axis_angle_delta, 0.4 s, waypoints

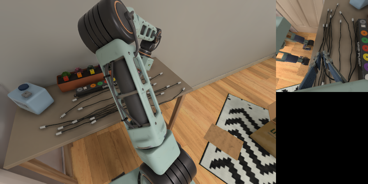R 435 -70 894, -18 50 -85, 91 40 4, 11. Base. Camera -7 100 1347, 63 -30 -71, -43 -90 0

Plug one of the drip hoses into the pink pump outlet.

position: -1.7 -7.4 0.3; rotation: -0.21 -0.17 0.96 17.4; gripper: 0.0
base: 0.0 0.0 0.0
